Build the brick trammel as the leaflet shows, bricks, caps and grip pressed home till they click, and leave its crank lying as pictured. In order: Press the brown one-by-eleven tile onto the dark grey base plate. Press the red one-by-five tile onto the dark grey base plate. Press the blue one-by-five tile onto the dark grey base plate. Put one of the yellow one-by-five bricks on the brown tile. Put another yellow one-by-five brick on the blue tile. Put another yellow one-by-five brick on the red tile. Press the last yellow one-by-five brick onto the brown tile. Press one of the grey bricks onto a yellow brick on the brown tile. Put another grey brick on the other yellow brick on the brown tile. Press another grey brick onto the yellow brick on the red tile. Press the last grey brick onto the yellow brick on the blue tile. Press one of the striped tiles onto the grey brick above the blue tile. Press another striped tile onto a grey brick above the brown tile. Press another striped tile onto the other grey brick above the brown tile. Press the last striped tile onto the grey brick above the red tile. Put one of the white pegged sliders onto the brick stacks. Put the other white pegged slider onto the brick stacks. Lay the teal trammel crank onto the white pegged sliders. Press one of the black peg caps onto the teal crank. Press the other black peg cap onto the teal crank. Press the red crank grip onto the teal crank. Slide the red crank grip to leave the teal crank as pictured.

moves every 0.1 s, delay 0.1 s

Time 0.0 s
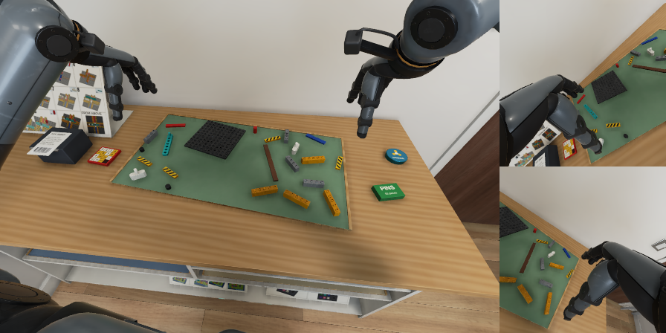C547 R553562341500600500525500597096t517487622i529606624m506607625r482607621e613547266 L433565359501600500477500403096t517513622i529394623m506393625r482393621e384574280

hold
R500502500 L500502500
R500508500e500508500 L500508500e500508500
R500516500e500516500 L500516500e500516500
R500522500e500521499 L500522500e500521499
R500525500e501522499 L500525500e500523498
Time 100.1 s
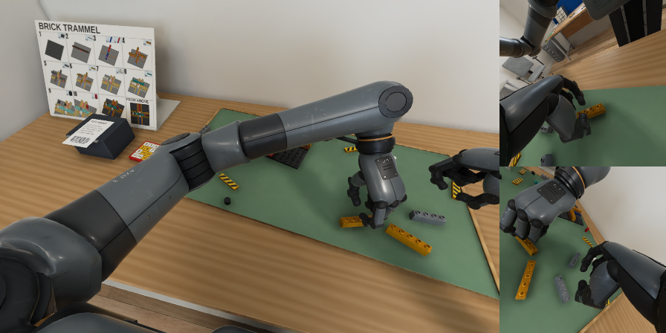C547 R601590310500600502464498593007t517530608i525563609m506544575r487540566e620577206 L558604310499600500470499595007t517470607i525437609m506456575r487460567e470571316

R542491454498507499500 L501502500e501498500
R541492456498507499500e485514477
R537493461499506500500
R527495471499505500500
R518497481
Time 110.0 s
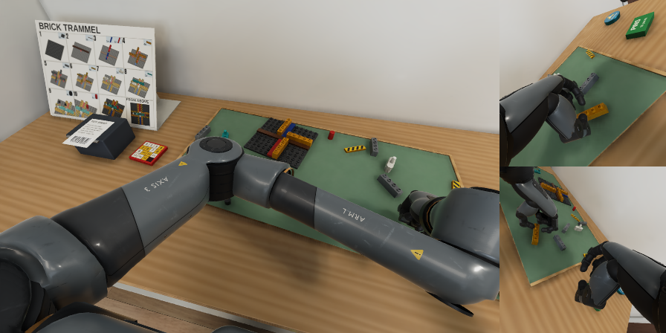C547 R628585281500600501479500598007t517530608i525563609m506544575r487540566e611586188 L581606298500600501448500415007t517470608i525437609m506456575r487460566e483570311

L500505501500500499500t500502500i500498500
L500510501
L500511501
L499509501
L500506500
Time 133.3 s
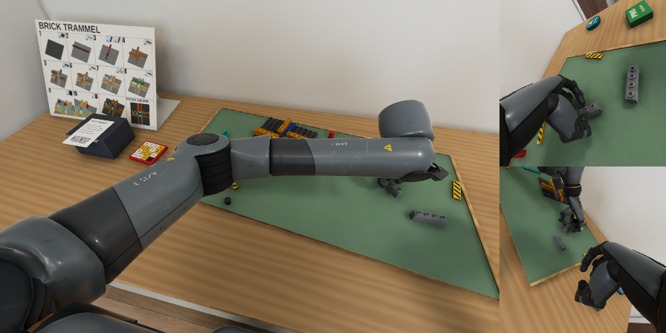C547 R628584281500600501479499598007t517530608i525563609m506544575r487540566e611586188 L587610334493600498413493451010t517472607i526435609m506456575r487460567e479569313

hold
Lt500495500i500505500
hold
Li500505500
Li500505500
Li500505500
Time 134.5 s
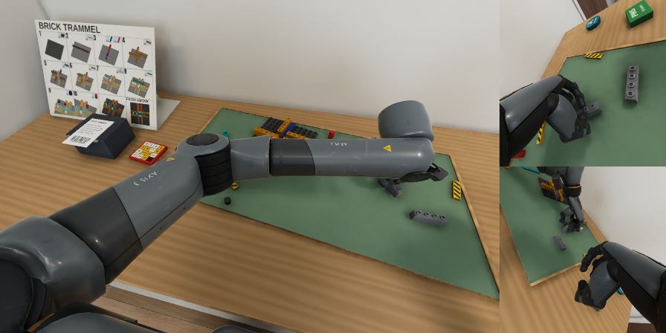C547 R628584281500600501479499598007t517530608i525563609m506544575r487540566e611586188 L587610334493600498413493451003t517469607i525442608m506456573r487460565e479569313

L500498500m500500497r500500497
L500494500m500500497r500500497
L500486500
L499479500m500500497r500499498
L499474499
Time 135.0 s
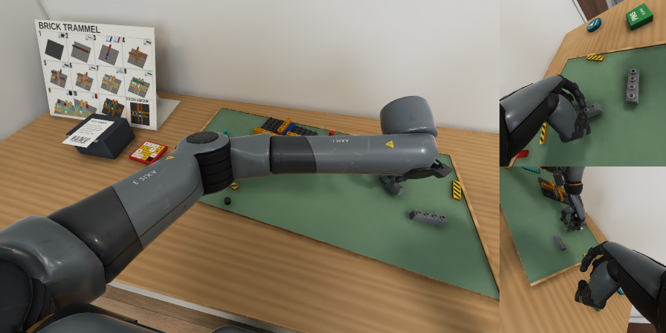C547 R628584281500600501479500598007t517530608i525563609m506544575r487540566e611586188 L587606334494600498413494451003t517469608i525443609m506456568r487460561e479568313

L493476505500498500500
L482483514500495500500i500503498m500500498r500499498
L469490524500492500500
L459496533500490500500
L454499537499488500500e463503511
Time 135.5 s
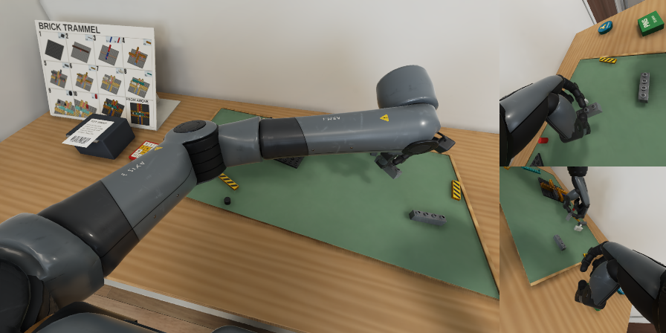C547 R628585281500600501479499598007t517530608i525563609m506544575r487540566e611586189 L579596340494600498417494445003t517469608i525443609m506456565r487458558e473565317

L453500538499487500500e463502509
L453500537500487500500e465503506
L453500537500488500500e467503504
L453500538500488500500e469503502
L453500538500488500500e471501501
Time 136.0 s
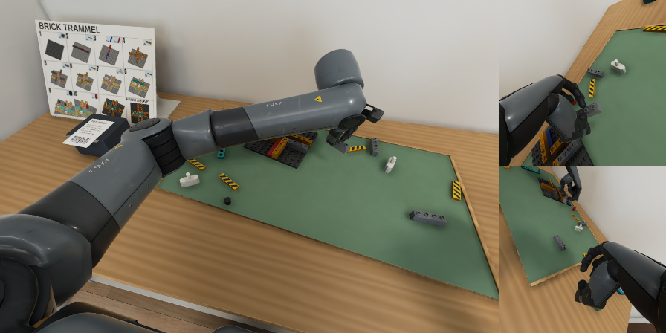C547 R628585281500600501479499598007t517530608i525563609m506544575r487540566e611586188 L554596361496600496432494427003t517469608i525443609m506456565r487458558e454567321

L453500538500487500500e472499500
L453500537500487501500
L453501537500488501500
L454501538500488500500
L458505534500488500500
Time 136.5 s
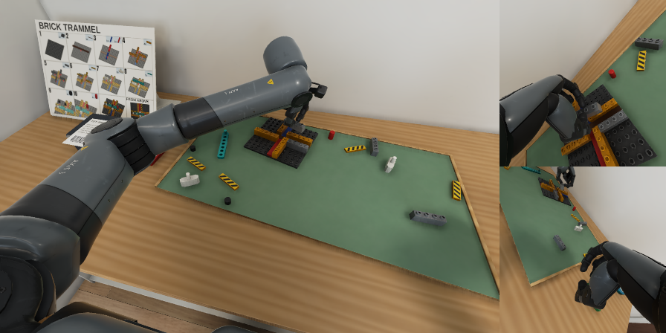C547 R628585281500600501479499598007t517530608i525563609m506544575r487540566e611586188 L527596382496600495451494413003t517469608i525443609m506456565r487458558e439567321

L465512527500490500500
L477516519500493500500
L491519508
L499515501
hold
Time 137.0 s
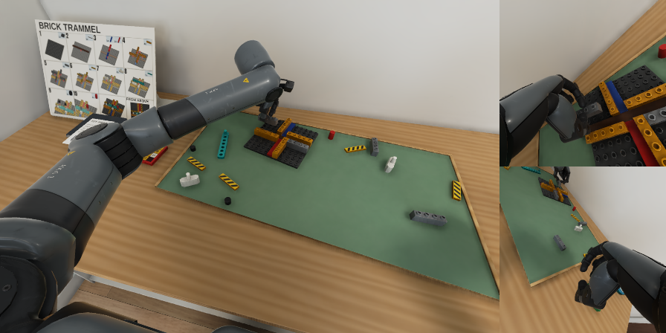C547 R628584281500600501479499598007t517530608i525563609m506544575r487540566e611586188 L512604394498600494465493406003t517469608i525443609m506456565r487458558e434570319

hold
hold
L501503495500499501500
L503506490
L503506492500499501500e497500499
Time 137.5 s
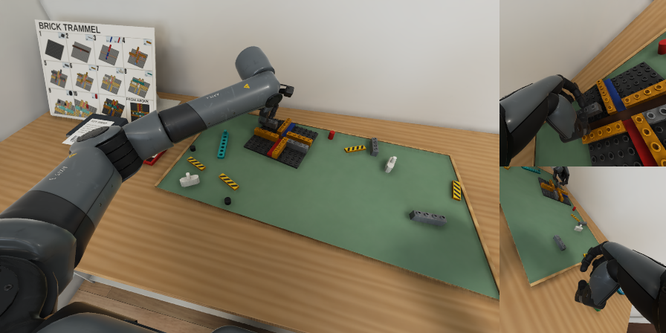C547 R628585281500600501479500598007t517530608i525563609m506544575r487540566e611586188 L512605394497600494466493406003t517469608i525443609m506456565r487458558e433571319

L501504497
L500502499
L500502499
L500501499
L500501498
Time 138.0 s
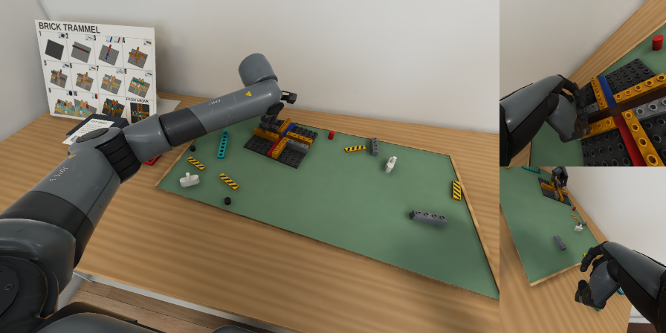C547 R628585281500600501479500598007t517530608i525563609m506544575r487540566e611586188 L513607391496600494467493406003t517469608i525443609m506456565r487458558e433571319

hold
L500501499
hold
hold
Lt502491496i499507497m500500501r500500501
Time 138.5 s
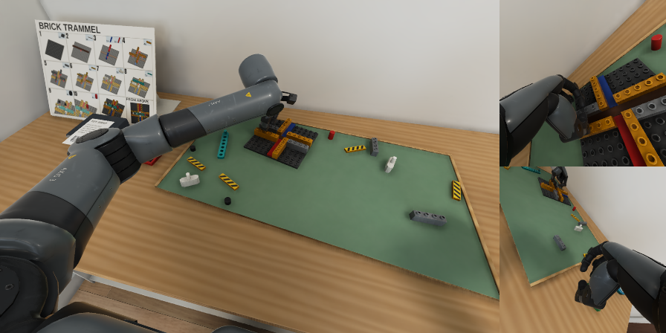C547 R628585281500600501479499598007t517530608i525563609m506544575r487540566e611586188 L513607391496600494467493406003t517469608i525443609m506456565r487458558e433571319

L500502500t503484492i499513493
L499505500t504480490i499517490
L498509500t504480489m500499499r500499499
L498514500i499517489
L497518500m500499498r500499498
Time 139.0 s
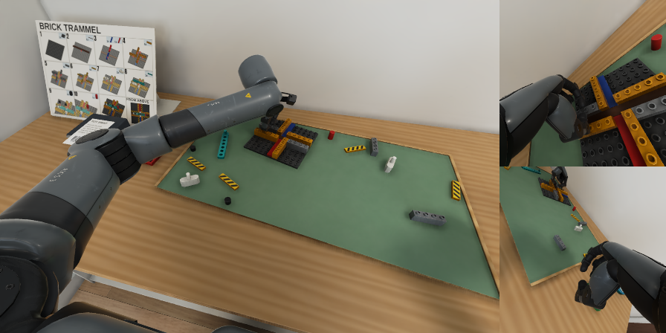C547 R628585281500600501479499598007t517530608i525563609m506544575r487540566e611586189 L513608391497600495467494406003t517469608i525443609m506456566r487458558e432572319

L497516500t504480490
hold
hold
R494504509499503500500t500497500i500503500 L499508500t503485493i499514492
R487509516499508500500 L500501500t501495498i500505498
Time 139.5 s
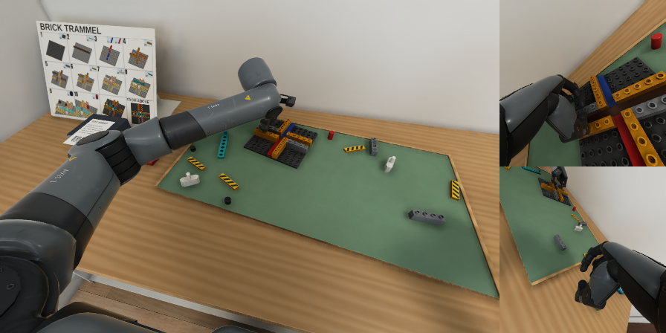C547 R628585281500600501479499598007t517530608i525563609m506544575r487540566e611586189 L513609392497600495467495406004t517469607i525443608m506455564r486457556e432572319

R478516524498514499500 L500500500t500501500i500499500
R470521532497519499500 L499499499t500502500
R467524540497522499500 L498492499t500503500i500497500
R467525544498524500500t501500500 L495485500501502500500t500503500i500497500
R464523540499523500500 L480484497501507500500t500501500i500496500m500501502r500501502
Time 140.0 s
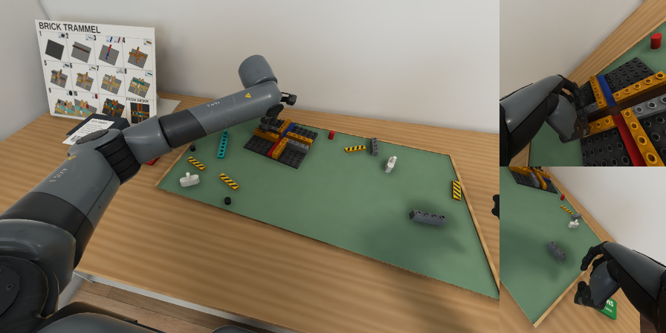C547 R616594295501600496508504600011t517527608i526566609m506544575r487540566e614582192 L512607391496600494467493406006t516470607i525442609m506455564r486457556e432571318

R462519531499520500500 L463487494501512499500m500501505r500501505
R471514520499515499500 L450488492501515499500m500500506r500501505
R483512512500511499500 L443486491501517499500t501499500i500499500m500500506r500501505e448490478
R494508506 L442485490500518499500m500500506r500501505e450485475
L443484490500518499500r500501504
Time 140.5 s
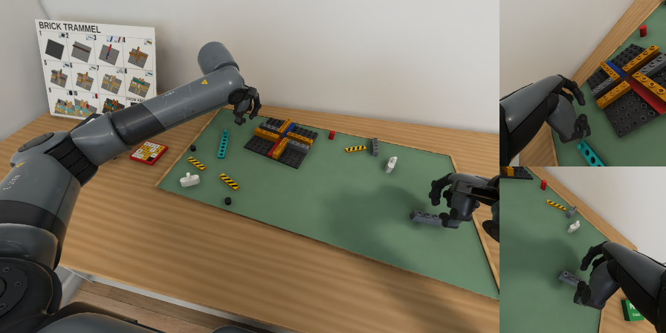C547 R600604310499600493540507591011t518527608i526566609m506544575r487540566e622574207 L492600387496600498446496416008t517471607i525438609m506455570r487458562e412568311

R500500500 L443484490500518499500m500501503r500501503
L443484490500518499500r500501502
L443484491500518498500m500500501
L443484491500517498500
L447485492500516499500
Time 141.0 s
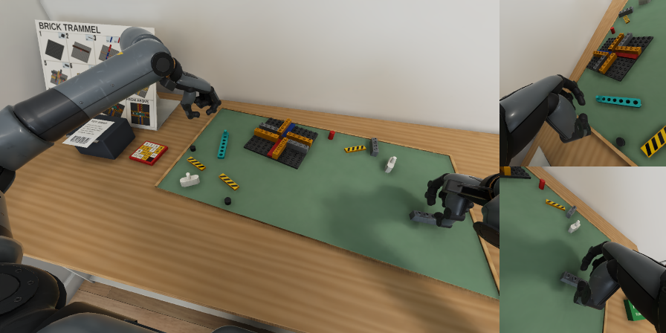C547 R599605311499600494541506591011t518527608i526566609m506544575r487540566e622574208 L460591382498600500421498438007t517470607i525437609m506456574r487460566e392560297

L454486493500515499500
L465490495500511499500
L477494497499507500500
L489497498499503500500
hold
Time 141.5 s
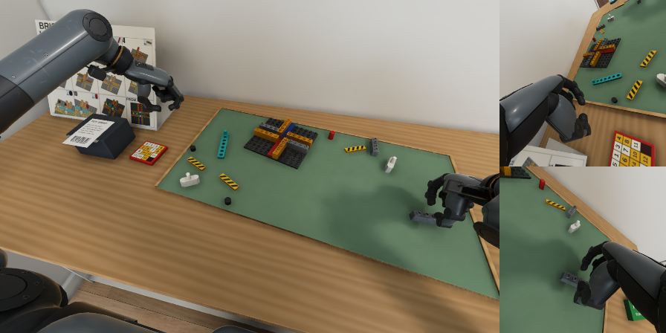C547 R599605311499600494541506591011t518527608i526566609m506544575r487540566e622574208 L438585379500600501409500458007t517470607i525437609m506456575r487460567e386555289

hold
hold
R498505499500501500500
R497510497500502501500
R498512498
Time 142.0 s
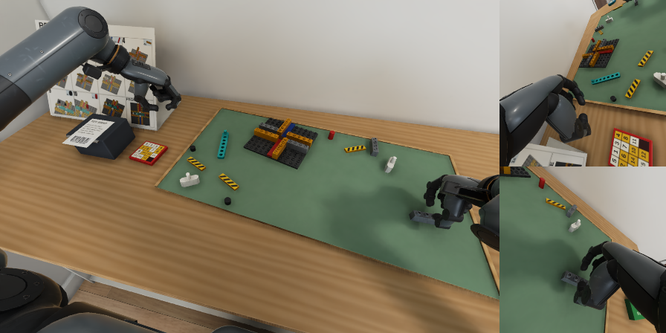C547 R599606310499600494541506591011t518527608i526566609m506544575r487540566e622574207 L438585379500600501409500458007t517470607i525437609m506456575r487460567e386555289

R499510499
R500507500
R500506500
L499500500
hold
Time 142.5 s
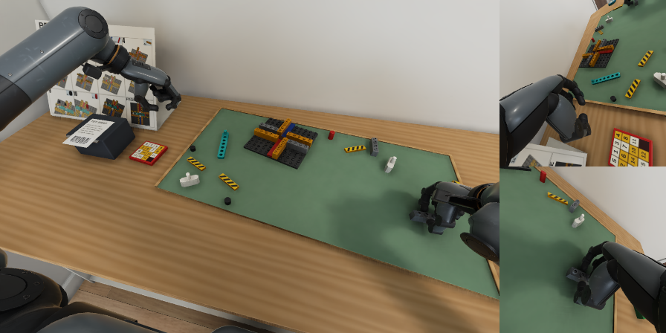C547 R598611310498600494542507591011t518527608i526566609m506544575r487540566e621576206 L438585379500600501409500458007t517470607i525437609m506456575r487460567e386555289

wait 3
R501501500
R502502500
R502503501
R501502501
R501502501
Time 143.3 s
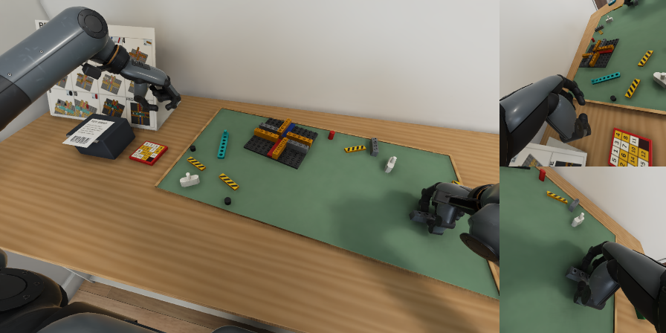C547 R599611310498600494542507590011t518527608i526566609m506544575r487540566e621576206 L437585379500600501409500458007t517470607i525437609m506456575r487460567e386555289

R501502500
R501502500
R501502501
R502503501m500500501
R500500499
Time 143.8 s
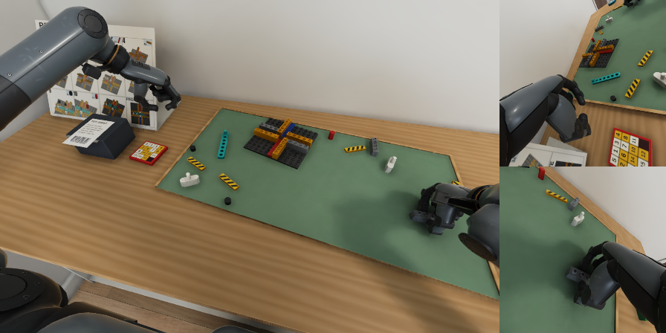C547 R600612311498600494542506591011t518527608i526566609m506544574r487540566e621576206 L437585379500600501409500458007t517470607i525437609m506456575r487460567e386555289

hold
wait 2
R500500500
hold
R499498500
R499494499
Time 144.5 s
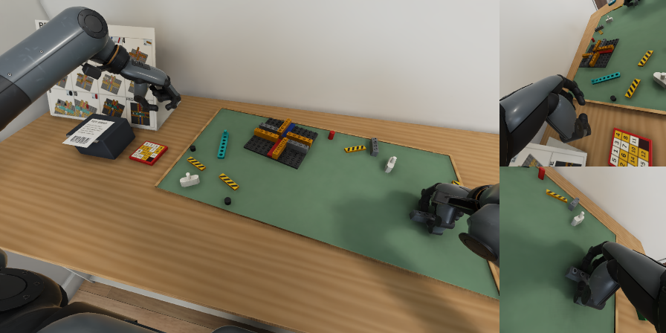C547 R600612310498600494542507590011t518527608i526566609m506544575r487540566e621576206 L437585379500600501409500458007t517470607i525437609m506456575r487460567e386555289

R499492499501500499500
R499493500
R499495500
hold
hold
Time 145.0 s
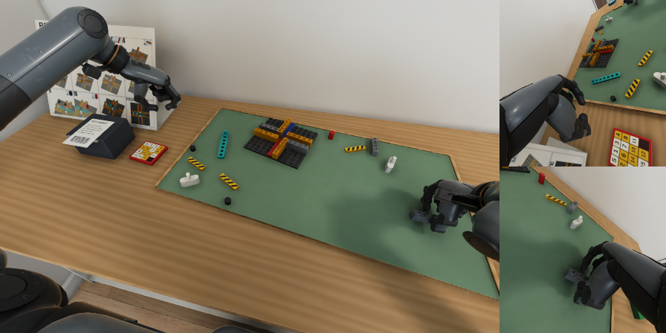C547 R599609310499600494542506591011t518527608i526566609m506544575r487540566e621576206 L437585379500600501409500458007t517470607i525437609m506456575r487460567e386555289

hold
Rt500505500i500495500
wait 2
Ri500495500
Ri500495500
Rt500501500
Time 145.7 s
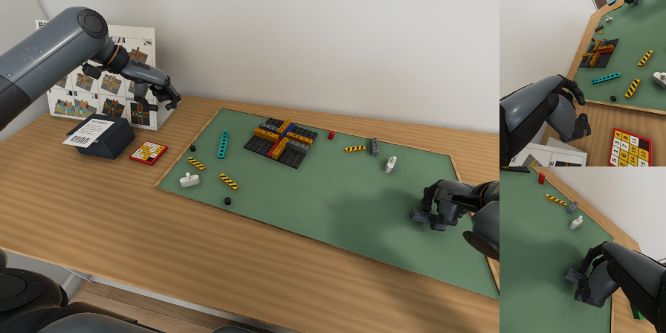C547 R599609310499600494542506591003t518532608i525560609m506544575r487540566e621576206 L437585379500600501409500458007t517470607i525437609m506456575r487460567e386555289

Rt500498500i500499500
Rt500501499i500498499m500500499
Rt500503498i500497498m500500497r500500497
Rt500505498i499496498
Rm500500497
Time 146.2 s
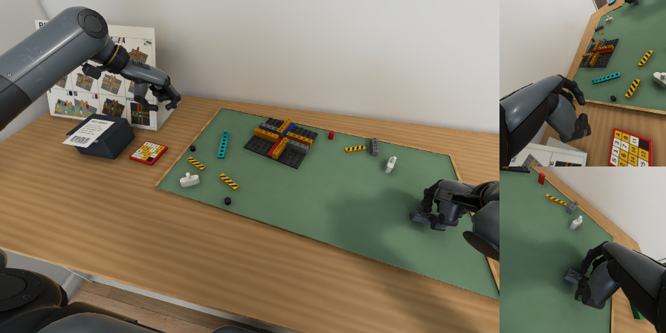C547 R599609310499600494542506591003t517531608i525557609m506544574r487540566e621576206 L437585379500600501409500458007t517470607i525437609m506456575r487460567e386555289

R500499500m500500497r500500497
R500498500m500500497
R500497500m500500497r500500497
R499493500500499500500m500500497r500500497
R498486501500496500500
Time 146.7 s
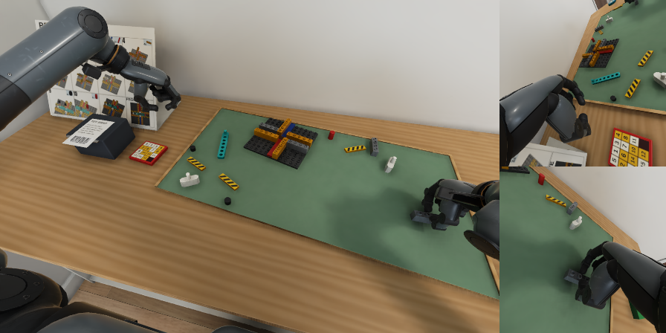C547 R599608310499600494542506591002t517531608i525557609m506544569r487540561e621575206 L437585379500600501409500458007t517470607i525437609m506456575r487460567e386555289

R489479507500492500500m500500497r500501498
R474475517500487500500
R461480527500482500500
R453490533500480500500
R448497536500479500500
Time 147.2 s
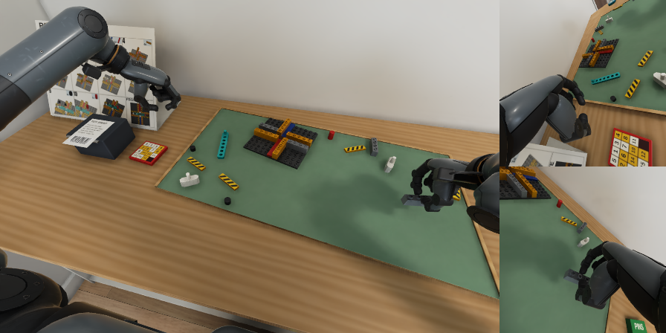C547 R589598317500600494524506597002t517531608i525557609m506544566r487541558e624572218 L437585379500600501409500458007t517470607i525437609m506456575r487460567e386555289

R445499536500478501500
R445500536500478501500
R445500536501479500500
R445500537501478500500
R445500537501478501500
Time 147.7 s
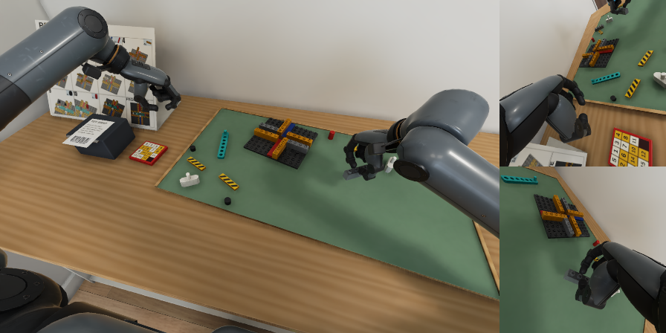C547 R560597337503600494484507598002t517531608i525557609m506544566r487541558e617577249 L437585379500600501409500458007t517470607i525437609m506456575r487460567e386555289

R446501536500479501500
R445501536500479501500
R445500536501478501500
R445500536501478501500
R448502534501480501500
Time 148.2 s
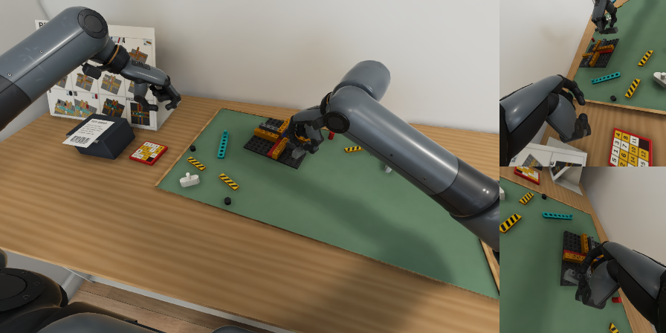C547 R530597357506600495445507583002t517531608i525557609m506544566r487541558e598576276 L437585379500600501409500458007t517470607i525437609m506456575r487460567e386555289

R454505530501482500500
R468510522501487500500
R485516510501494501500
R496516502
hold
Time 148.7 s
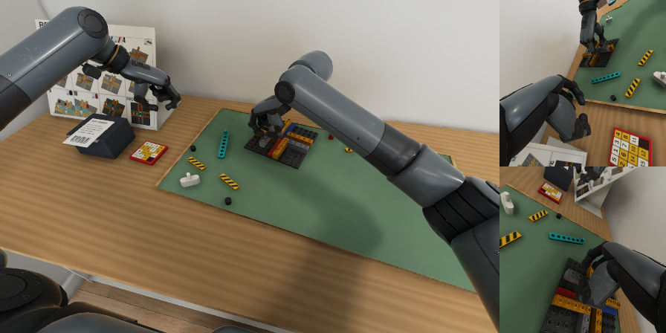C547 R510601370507600497424507565002t517531608i525557609m506544566r487541558e579572288 L438585379500600501409500458007t517470607i525437609m506456575r487460567e386555289

hold
R500500500
hold
R503502499500500501500
R506506498500500502500
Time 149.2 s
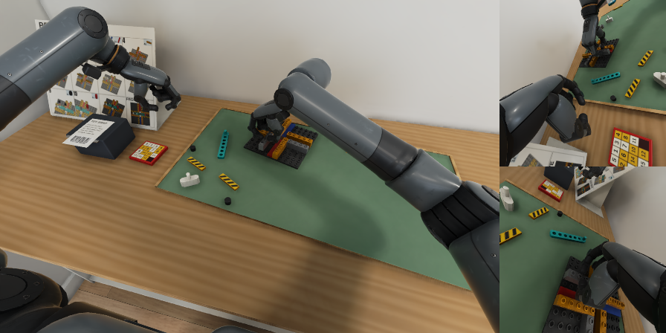C547 R510603370506600497425507565002t517531608i525557609m506544566r487541558e579573288 L437585379500600501409500458007t517470607i525437609m506456575r487460567e386555289

R507507498499500502500t502504499m500501499r500501499
R505506498
R502504499
R501503500
hold
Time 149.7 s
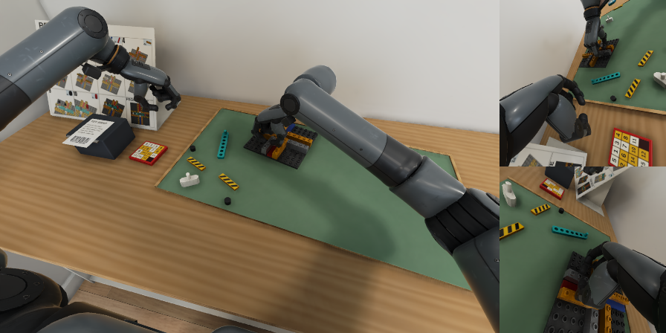C547 R512606370504600496424505565003t517531608i525557609m506545565r487542557e581575286 L437585379500600501409500458007t517470607i525437609m506456575r487460567e386555289

R502501500
hold
R502502501
hold
hold
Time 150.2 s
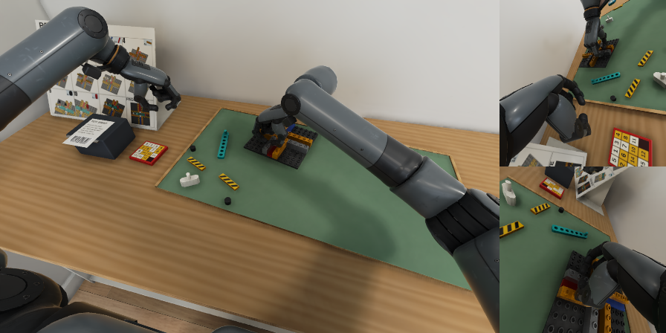C547 R513607370504600497424505565003t518531608i525557609m506545565r487542557e581575286 L437585379500600501409500458007t517470607i525437609m506456575r487460567e386555289

Rt501506497i500494497m500500501r500500501
R500501500t502512494i499489494
R501505500t503519490i499484489
R501509500t503520490i499483489m500500499r500500499
R502514500i499482489
R502518500t503520489m500500498
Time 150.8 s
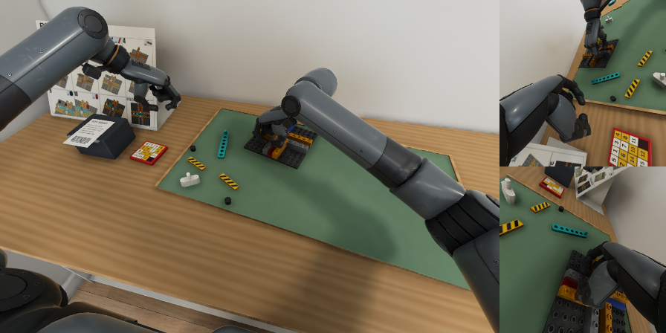C547 R513608370504600497424505565003t518531608i525557609m506545565r487542558e581576287 L437584379500600501409500458007t517470607i525437609m506456575r487460567e386555290

R502518500
Rt503520490r500501499
hold
hold
R502508500t502515493i499486492
R501501500t501505498i500495498
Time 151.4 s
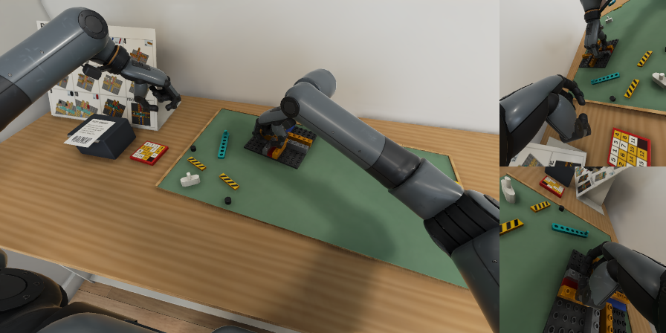C547 R513608371504600497424505565003t517531607i525557609m506545564r486543556e581576287 L437584379500600501409500458007t517470607i525437609m506456575r487460567e386555290

R500499500t500499500i500501500
R500498500t500498500
R501491500t500497500i500503500
R505483500501499500500t500496500i500505500m500500501r500499501
R521482500502498500500t500496500i501507500m500499505r500499505
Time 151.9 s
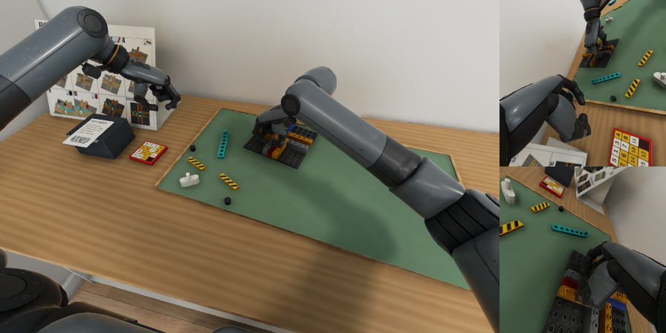C547 R513606370504600496424506565005t517530607i525558609m506545564r486543556e581575286 L437584379500600501409500458007t517470607i525437609m506456575r487460567e386555289

R540486500503496500500t500498500m500498507
R554493500504495499500m500499508r500499505e531495484
R560497500505495499500m500500506r500499505e531497482
R562499500504495499500m500501504r500499505e528499480
R561500500504495499500r500499504
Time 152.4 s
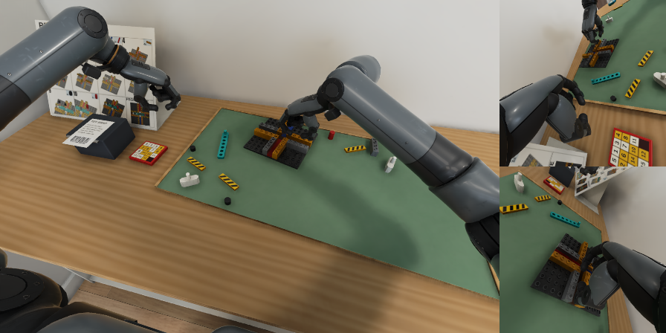C547 R535600370506600504420502560011t517527607i526565609m506543572r487541563e594573280 L437585379500600501409500458007t517470607i525437609m506456575r487460567e386555289

R562500501504495499500m500500502
R562501501504495500500m500500501
R562500501505495500500
R561501500505495499500
R557502500504496499500
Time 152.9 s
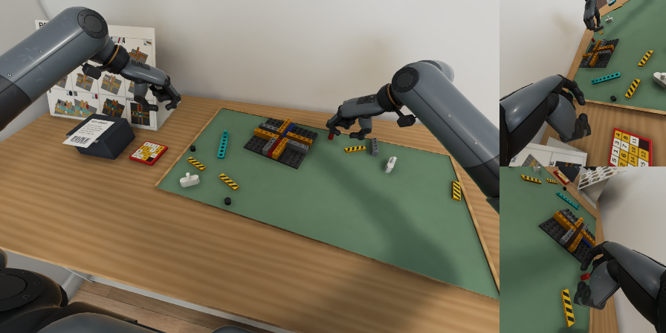C547 R570600371506599513415498552011t517527607i526565609m506544575r487540566e605572270 L437585379500600501409500458007t517470607i525437609m506456575r487460567e386555289

R549504500503496499500
R532508501502497500500
R515511501501499500500
R505508500
hold
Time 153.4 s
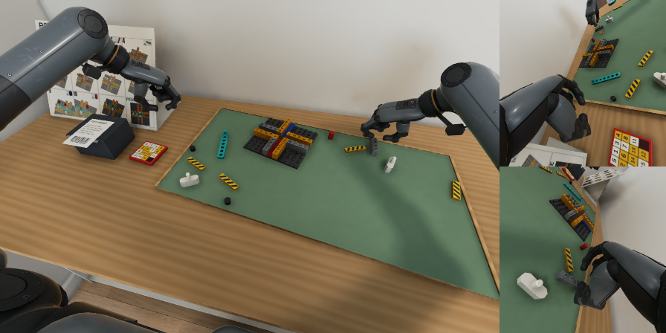C547 R592604371505598518412496547011t517527607i526565609m506544575r487540566e608572267 L437585379500600501409500458007t517470607i525437609m506456575r487460567e386555289

hold
R499506496500500499500
R498512494
R499513495
R500510498
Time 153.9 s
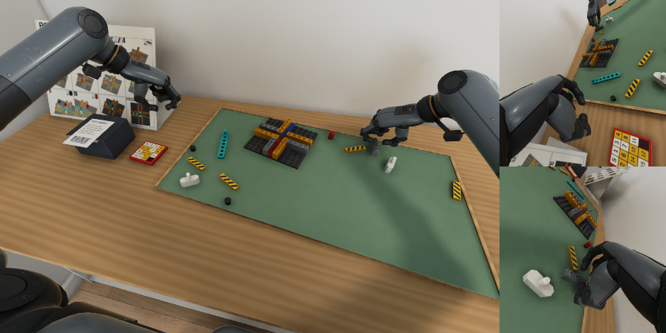C547 R592607370506598518412497547011t517527607i526565609m506544575r487540566e609573265 L437585379500600501409500458007t517470607i525437609m506456575r487460567e386555289

R501508500
R500505500
R500503500
hold
hold
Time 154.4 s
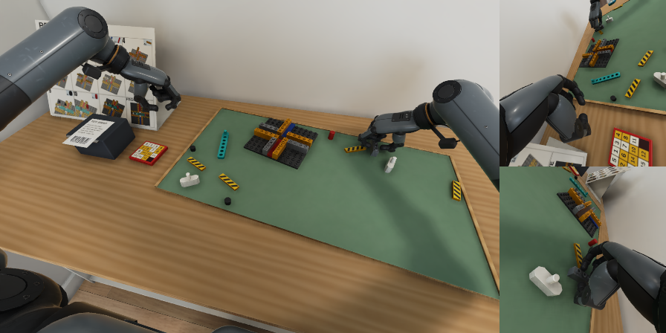C547 R592611369506598518412497547011t517527607i526565609m506544575r487540566e609575265 L437585379500600501409500458007t517470607i525437609m506456575r487460567e386555289

R499499500
hold
R500500501
R500502502
R499502502
